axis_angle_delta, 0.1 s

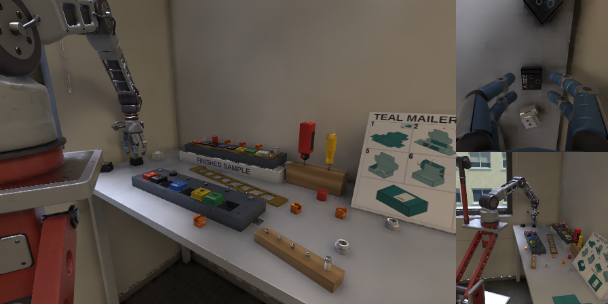R 890 -202 65, 0 1 -100, 89 46 0, 54, tips 18 -35 147, 18 35 147, -18 35 146, -18 -35 147. Camera -221 -188 324, 88 -39 -25, -41 -91 -1

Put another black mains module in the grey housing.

position: 0.0 -0.1 -0.6; thumb: 0.0 -0.1 0.0; index: 0.0 0.0 0.0; middle: 0.0 0.0 0.1; ring: 0.0 0.0 0.0
